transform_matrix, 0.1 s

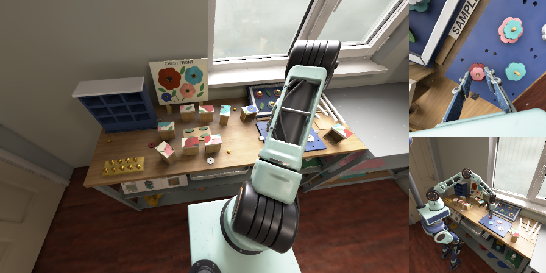R 499 -353 50, 0 0 -100, -63 -78 0, 37. Base. Head -8 54. Camera -8 125 740, 58 -8 -81, -14 -99 0
matrix: 0.778 -0.628 0.001 0.499 -0.628 -0.778 0.000 -0.353 0.001 -0.001 -1.000 0.050; gripper: 0.037
base: 0.000 0.000 0.000
head: -0.136 0.943

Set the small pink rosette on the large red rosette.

matrix: 0.779 -0.627 0.002 0.499 -0.627 -0.779 0.000 -0.353 0.002 -0.001 -1.000 0.050; gripper: 0.047
